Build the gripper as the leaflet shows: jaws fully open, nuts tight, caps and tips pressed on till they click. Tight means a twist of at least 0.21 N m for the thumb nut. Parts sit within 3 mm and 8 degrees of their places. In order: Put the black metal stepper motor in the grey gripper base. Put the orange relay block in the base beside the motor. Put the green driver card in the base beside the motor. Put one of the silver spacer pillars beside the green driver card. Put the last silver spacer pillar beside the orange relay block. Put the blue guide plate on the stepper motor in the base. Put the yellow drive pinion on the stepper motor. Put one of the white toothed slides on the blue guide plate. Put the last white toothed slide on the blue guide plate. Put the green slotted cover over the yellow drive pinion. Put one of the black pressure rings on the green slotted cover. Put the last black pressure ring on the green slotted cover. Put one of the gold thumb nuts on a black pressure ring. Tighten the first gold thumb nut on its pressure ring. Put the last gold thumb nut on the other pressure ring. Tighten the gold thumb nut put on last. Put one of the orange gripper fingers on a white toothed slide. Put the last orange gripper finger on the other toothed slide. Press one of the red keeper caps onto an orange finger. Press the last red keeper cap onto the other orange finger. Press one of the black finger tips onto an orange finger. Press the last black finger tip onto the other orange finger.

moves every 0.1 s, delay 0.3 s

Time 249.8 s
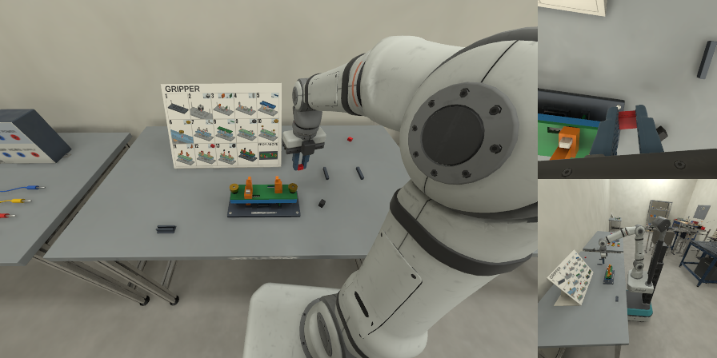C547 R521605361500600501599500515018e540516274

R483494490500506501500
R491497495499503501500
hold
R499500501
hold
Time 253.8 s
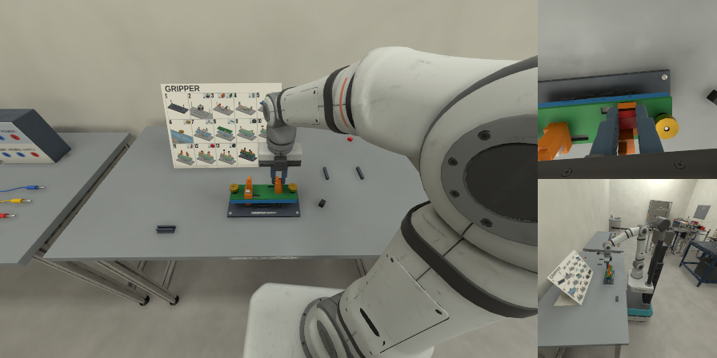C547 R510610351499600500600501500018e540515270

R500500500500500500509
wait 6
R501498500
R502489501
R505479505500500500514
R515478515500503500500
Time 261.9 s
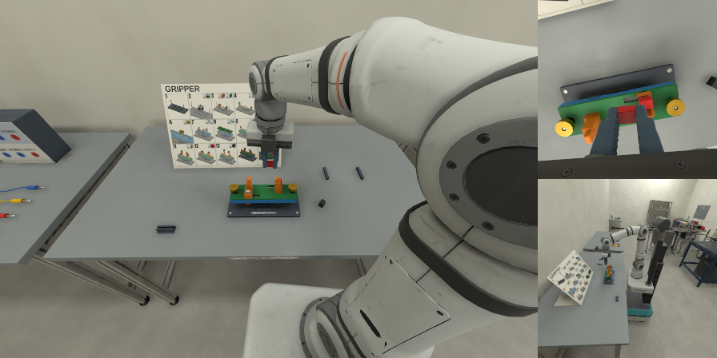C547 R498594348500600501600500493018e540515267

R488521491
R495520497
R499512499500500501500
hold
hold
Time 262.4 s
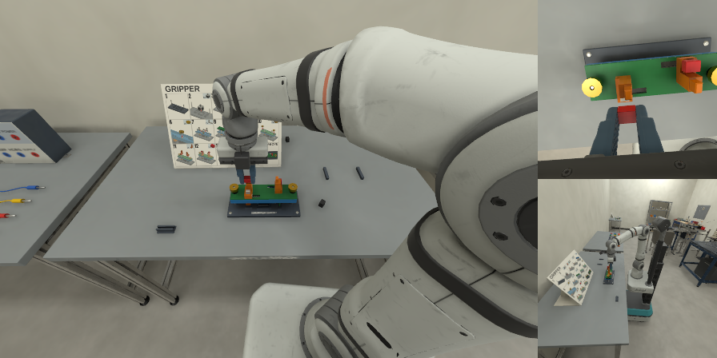C547 R488600340500600500600500500018e539515267

hold
R499503501
R500506501
R500508500
R500507500
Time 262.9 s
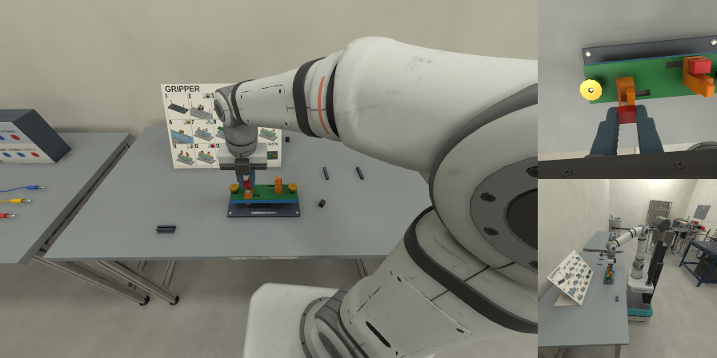C547 R488602340499600500600501500018e539515268

R500507500
R500507500
R500506500
R500504500
R500503500
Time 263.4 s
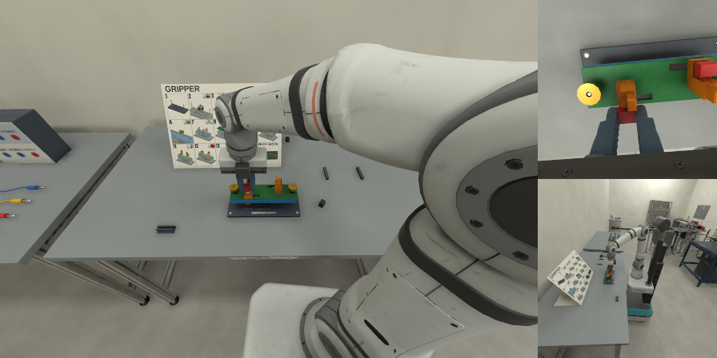C547 R488606340499600500600501500018e538515269

R500503500
R500504500
R500505500
R500504500
R500503500
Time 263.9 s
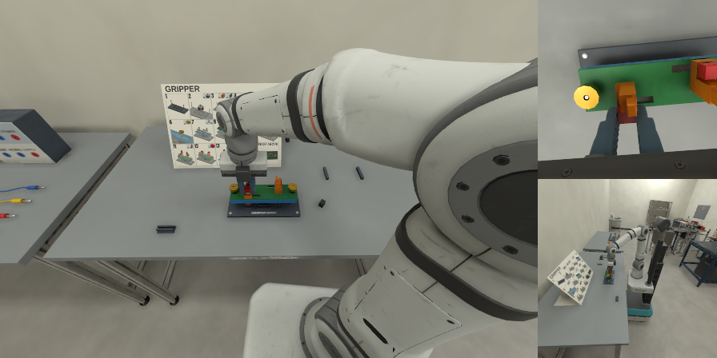C547 R488608340499600500600501500018e538515269

R500502500
hold
hold
R500504500
R500506500
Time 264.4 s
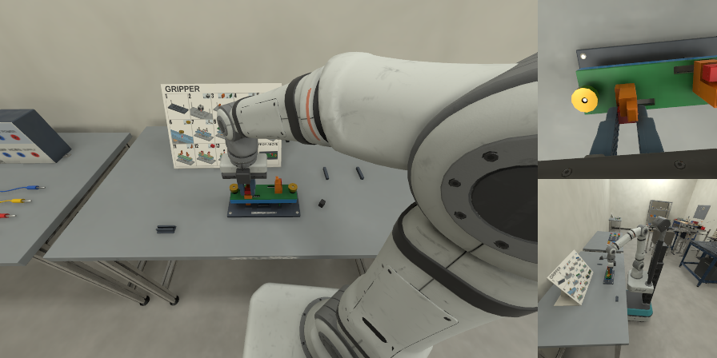C547 R488610340499600500600501500018e537515270

R500509500
R500511500
R500511500
R500510500
R500505500
R500501500
R500499500
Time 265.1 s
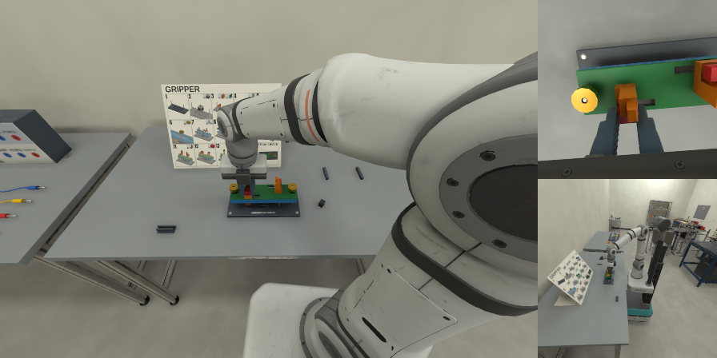C547 R488610341499600501600501500018e537515270

R500497500
hold
hold
R500499500
R500501501500500500510
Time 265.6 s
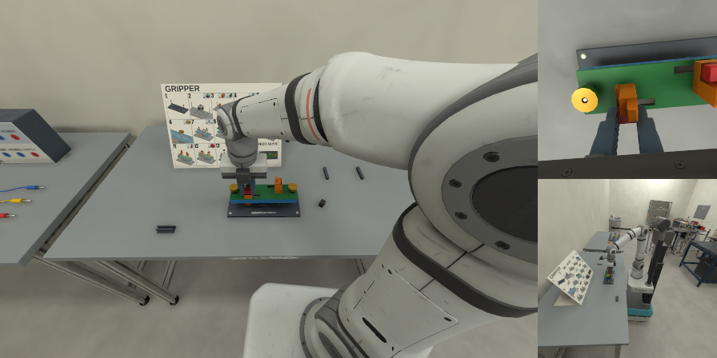C547 R488609340499600500600501500018e537515270

R500501501500500500509
hold
hold
R500498500
R500487500
R502474500500499500514
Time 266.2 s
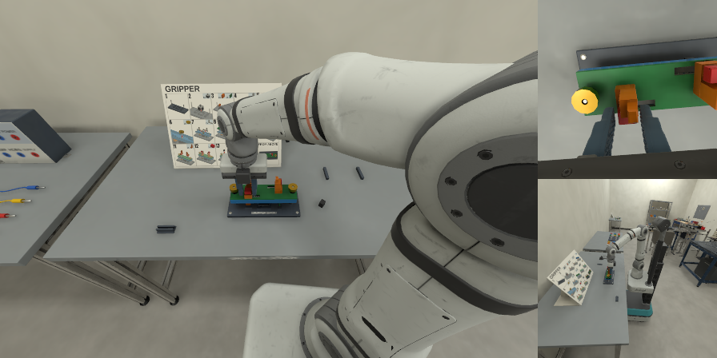C547 R488610340499600500600501500027e537515270

R508464503500497500500
R517462508501494500500
R530475516501489500500
R542491522501484499500
R547504526502482499500
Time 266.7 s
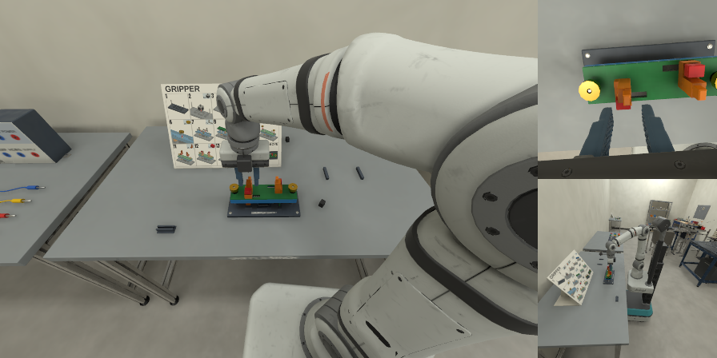C547 R491596342499600501600501504040e541515266

R548510525502481500500
R548513525502479500500
R548513526503478500500
R548513525503478501500
R547514525503478501500
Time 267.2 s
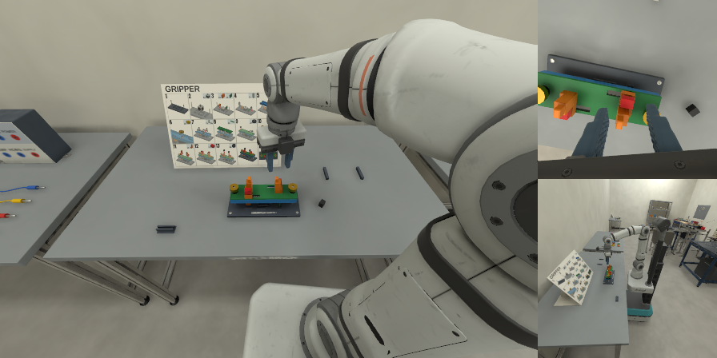C547 R518597356497600504591501541041e541515266

R545515528502477501500
R542515531502477501500
R530515539503477501500
R515516547503477501500
R499516551502476502500
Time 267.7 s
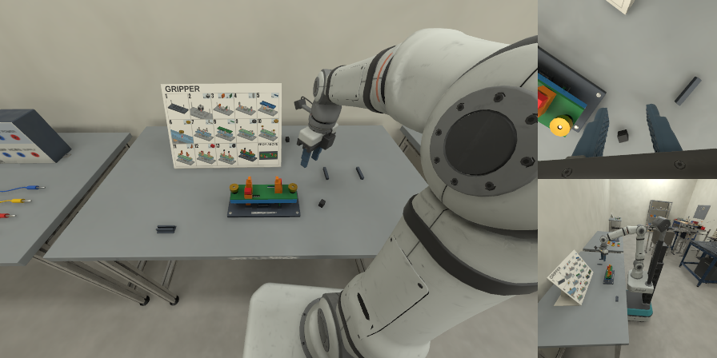C547 R539604369492599506570501571041e542516277

R488515552501477502500
R481513551501477502500
R479513550502478502500
R479514550502479503500
R479514550501479503500
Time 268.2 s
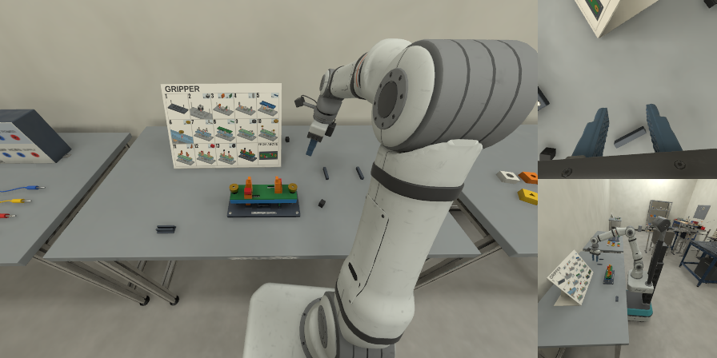C547 R539611395486599504534501594041e543524304

R480513549500480503500
R481512546501482503500
R483511541501485502500
R486510535501487502500
R488508528500490501500
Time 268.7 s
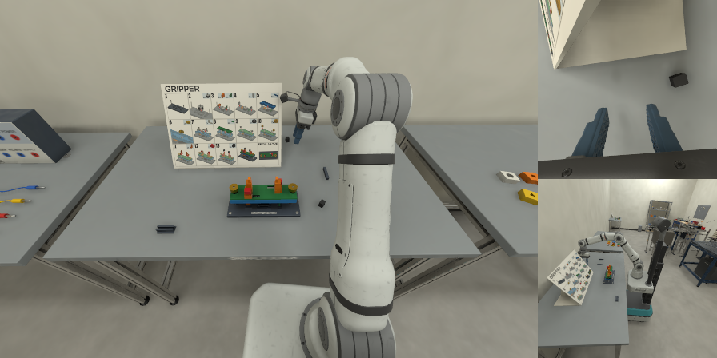C547 R529617421480598499498500600041e541541330

R491505521500493501500
R495503512
R499501504
hold
hold
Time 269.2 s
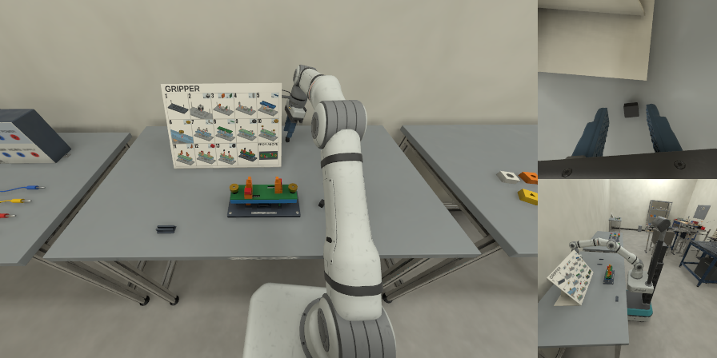C547 R524621434479598496481500598041e539556344

R502506500500499500500
R503513500
R502519500501499500500
R501519500
R500513500
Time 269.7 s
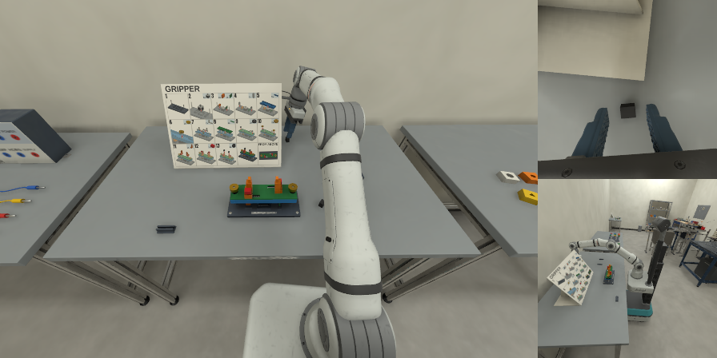C547 R525624434479598496480500598041e539557344

R500508500
hold
R500501499
R500500499500500500467
hold
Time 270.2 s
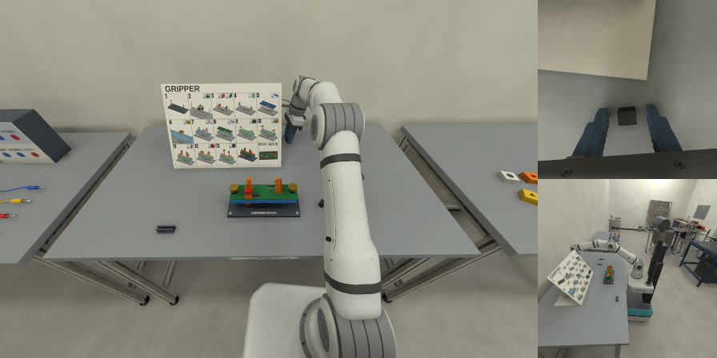C547 R525630434479598497480499598041e539557345

R500500500
hold
hold
hold
R500498499
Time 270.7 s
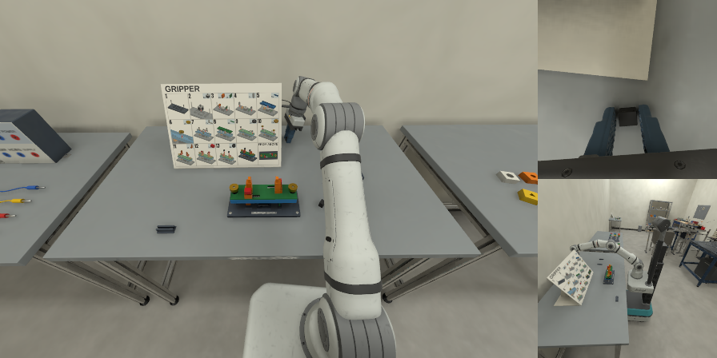C547 R525630434479598497480499598018e539557345

R501490497
R502481493
R506476482500501500500
R510477471
R514478461499502500500
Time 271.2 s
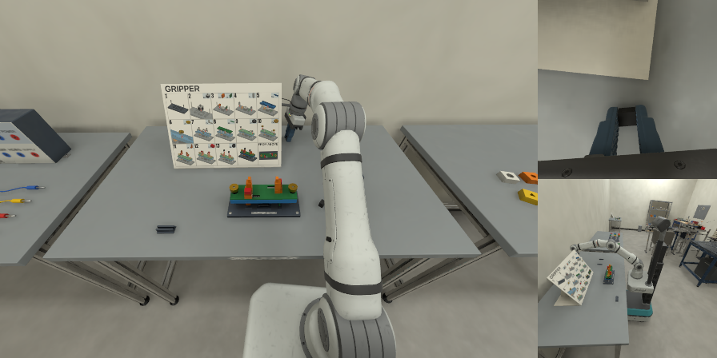C547 R525627433479598497480499598018e539555343

R516481456499503500500
R517484453499503500500
R517485452500502500500
R517485452500502500500
R516484452499503500500
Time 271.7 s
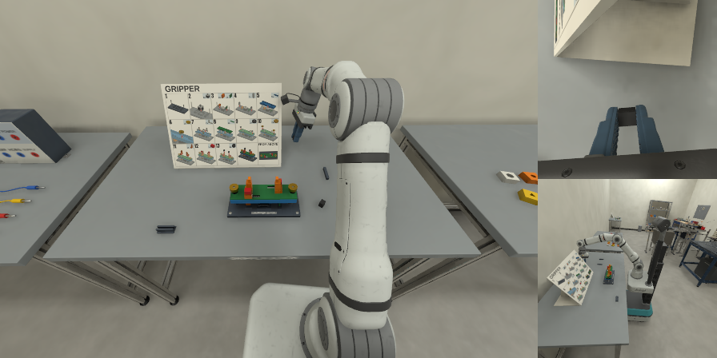C547 R532616413478598497484499599018e542536324

R510483452499503500500
R503483452499503500500
R492483453499503500500
R482483455499503500500
R473484458499503499500
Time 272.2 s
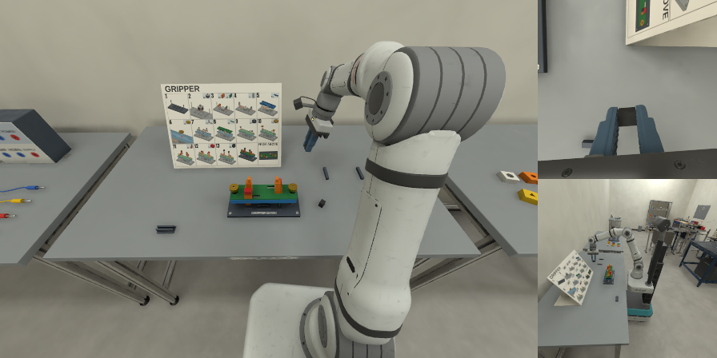C547 R538608387478598499489499599018e544522299

R468484461500503500500
R466484463500502500500
R466484464499502500500
R467486466499502500500
R468487468499502501500
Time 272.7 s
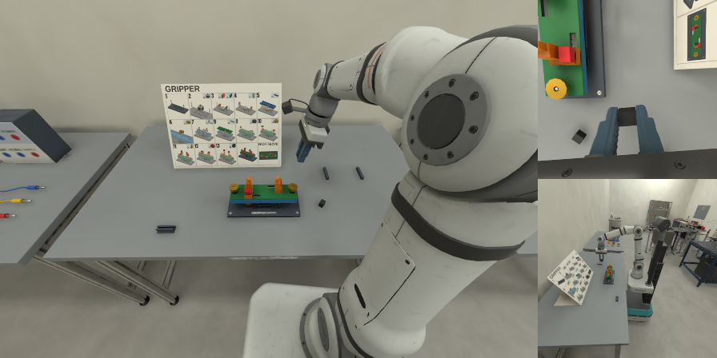C547 R524599365479598500495499600018e541516276

R472489471500502501500
R476493475500502501500
R482500482
R488505489
R494504495
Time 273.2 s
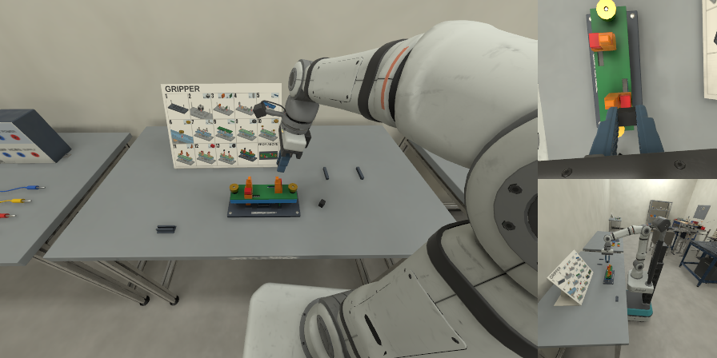C547 R507594348478598501499499600018e543515261

hold
hold
hold
R503502500
R506503500500501499500
R507504500
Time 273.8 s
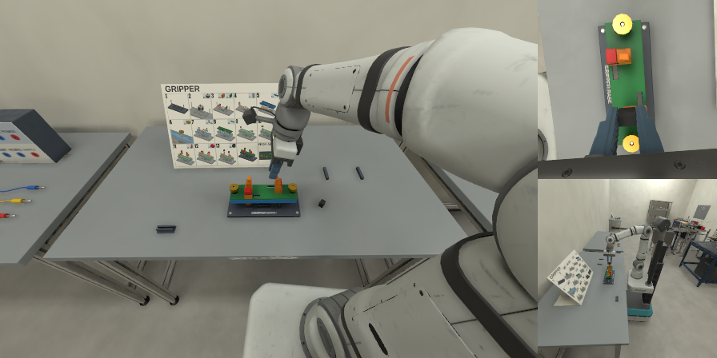C547 R505595345478598500499500600018e544515259

R507503500
R505503500
R502503500
R500503500
R499504500
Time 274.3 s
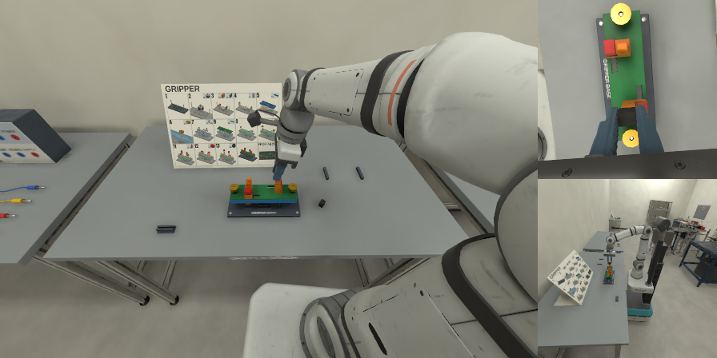C547 R508597345479598500500500600018e543515258

R500505500
R500507500
R500507500
R500507500
hold
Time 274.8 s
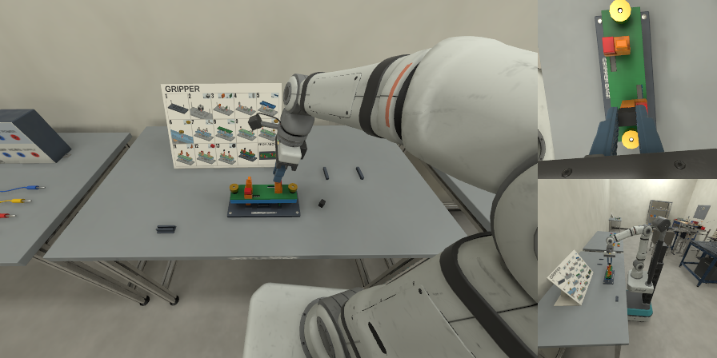C547 R508599346478598501500499600018e543515259

hold
R500506500
R500509500
R500510500
R500510500
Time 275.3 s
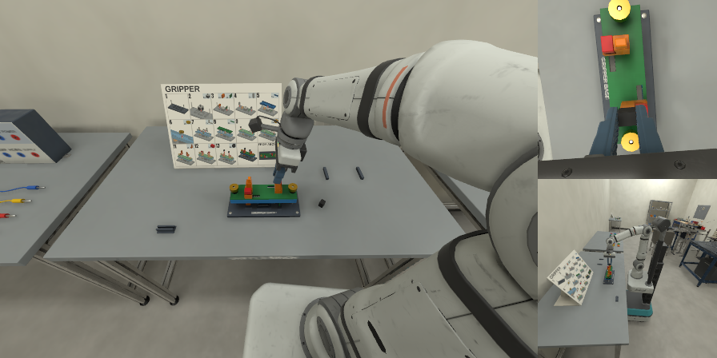C547 R508600346478598501500499600018e543515260

hold
hold
R500504500
R500500500
R500498500
R500497500
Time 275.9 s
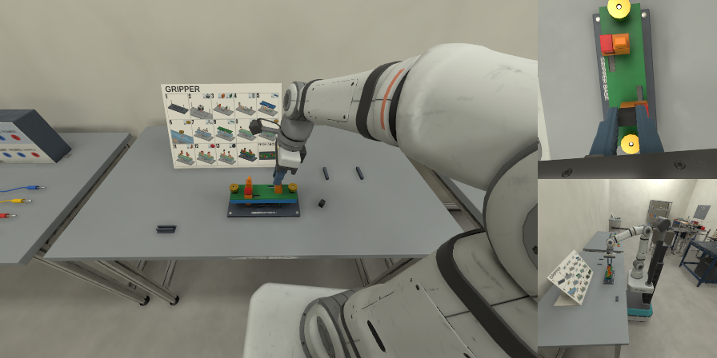C547 R508602346478598501500499600018e543515260

R500497500
hold
hold
R500500500
R500501500500500500510
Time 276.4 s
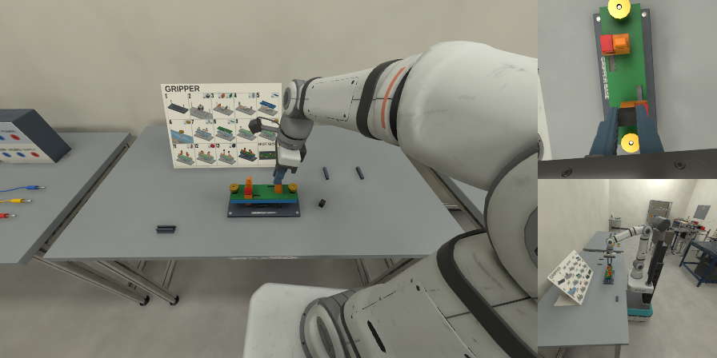C547 R508601346479598500500500600018e543515260

R500502500500500500508
hold
hold
R501498500
R503488498
R506479496500503500500
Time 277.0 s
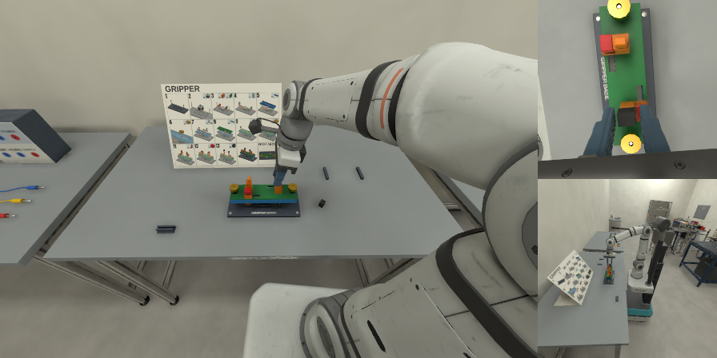C547 R508601346479598500500500600026e543515260

R514483491500514499500
R521495487499527498510
R524505486499534497500
R522511488499535496500
R521514491498535496500
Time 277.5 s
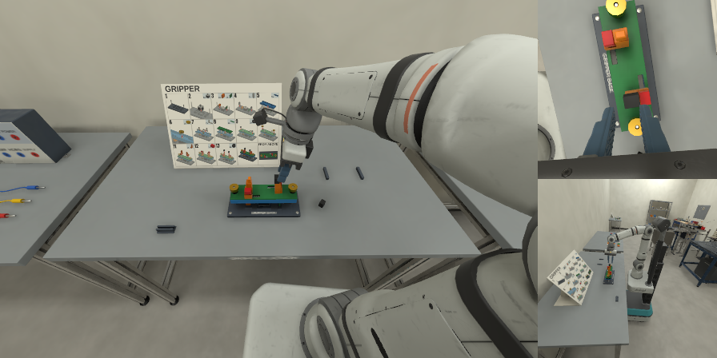C547 R514595342480598504520500598026e545515252

R521515492498535497500
R521515495498535498500
R520514497498536498500
R520514500497536498500
R520514503497535498500
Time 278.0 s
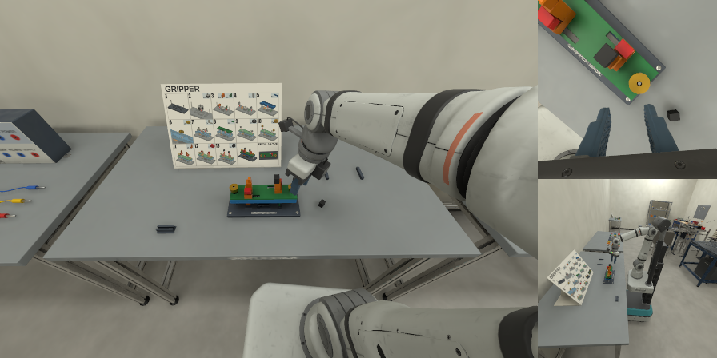C547 R525603337490599510576501566036e546517244

R520514506497535498500
R519514508496535499500
R519514510496535500500
R519514511497535500500
R518516511497536500500
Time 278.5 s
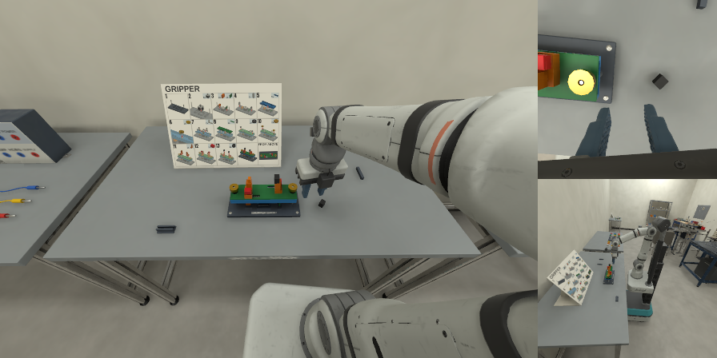C547 R536610339499600507600501505036e544516249

R517517511497534501500
R514519510498528501500
R510518506499521501500
R505511502500511500500
R502503501
